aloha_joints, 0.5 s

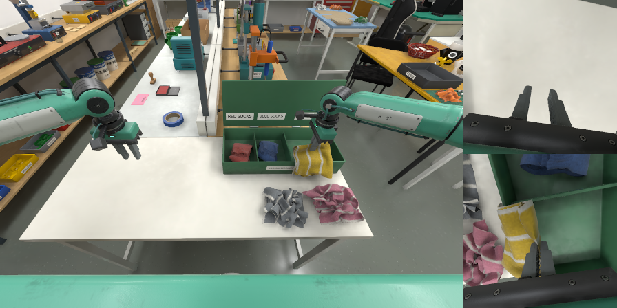R joints 92 52 -104 95 -90 78 -48, 617 -323 121, 0 0 -100, 100 0 0, 3. L joints 95 64 -95 117 91 -89 53, 507 321 198, 1 1 -100, 0 100 1, 28. Torso joints 692. Base. Head 0 49. Camera 134 0 630, 66 0 -75, 0 -100 0
[1.649, 1.123, -1.650, 2.044, 1.586, -1.548, 0.922, 0.25, 1.611, 0.908, -1.810, 1.654, -1.569, 1.358, -0.830, 0.03, 0.692, 0.000, 0.000, 0.000, -0.001, 0.849]

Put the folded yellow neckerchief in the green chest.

[1.651, 1.123, -1.649, 2.045, 1.588, -1.550, 0.922, 0.25, 1.563, 0.830, -1.838, 1.516, -1.568, 1.290, -0.885, 0.00, 0.691, 0.000, 0.000, 0.000, -0.001, 0.848]
